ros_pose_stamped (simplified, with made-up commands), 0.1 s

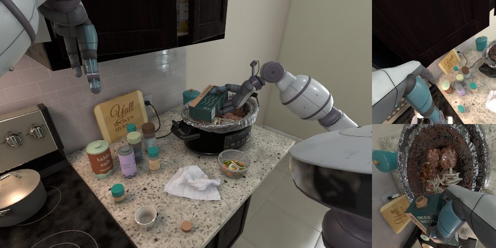R 771 -254 254, 47 88 -7, 6 -11 -99, 51, tips 20 23 153, 30 93 155, 6 94 155. L 657 224 467, 0 0 -100, -100 0 0, 119, tips 21 14 152, 30 -130 154, 6 -130 154. Camera 136 278 620, 73 -45 -51, -52 -85 0
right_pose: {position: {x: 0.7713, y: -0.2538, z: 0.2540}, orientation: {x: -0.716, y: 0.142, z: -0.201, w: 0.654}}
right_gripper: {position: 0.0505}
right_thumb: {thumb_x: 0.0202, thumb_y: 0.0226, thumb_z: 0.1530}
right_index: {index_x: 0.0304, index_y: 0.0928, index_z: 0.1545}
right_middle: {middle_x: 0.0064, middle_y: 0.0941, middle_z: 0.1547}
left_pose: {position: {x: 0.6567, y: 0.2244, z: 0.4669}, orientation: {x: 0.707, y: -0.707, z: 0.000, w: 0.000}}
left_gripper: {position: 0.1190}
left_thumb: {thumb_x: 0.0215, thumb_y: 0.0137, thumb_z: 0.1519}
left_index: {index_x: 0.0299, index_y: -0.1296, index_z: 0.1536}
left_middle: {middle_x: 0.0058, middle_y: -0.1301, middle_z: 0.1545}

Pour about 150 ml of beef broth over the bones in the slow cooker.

right_pose: {position: {x: 0.7703, y: -0.2531, z: 0.2532}, orientation: {x: -0.711, y: 0.147, z: -0.190, w: 0.661}}
right_gripper: {position: 0.0359}
right_thumb: {thumb_x: 0.0238, thumb_y: 0.0505, thumb_z: 0.1470}
right_index: {index_x: 0.0298, index_y: 0.0731, index_z: 0.1504}
right_middle: {middle_x: 0.0061, middle_y: 0.0823, middle_z: 0.1514}
left_pose: {position: {x: 0.6565, y: 0.2245, z: 0.4671}, orientation: {x: 0.707, y: -0.707, z: 0.000, w: 0.000}}
